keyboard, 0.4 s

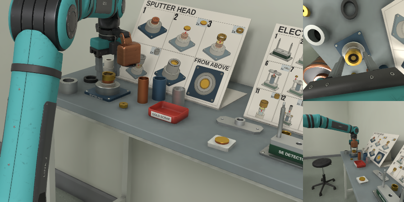R -112 532 1538, 0 100 0, 78 0 63, 56. Camera 600, 2 37 93, 100 -5 0

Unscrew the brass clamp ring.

> a1 r1 e24
